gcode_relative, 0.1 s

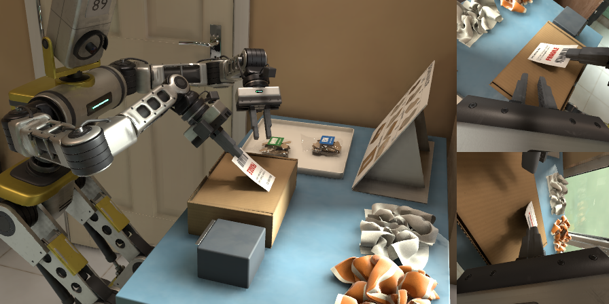R 522 -60 157, 74 6 -67, 66 5 75, 0. L 550 53 166, 34 -60 -72, -87 -50 0, 20. Base. Camera 930 -1190 717, -32 85 -42, 93 36 1

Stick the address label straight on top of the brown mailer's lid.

T1 G91 G1 X-4.1 Y-1.2 Z-6.9
T2 G91 G1 X7.2 Y-15.3 Z-5.5 A-0.4 B-0.3 C-2.0 S20.3
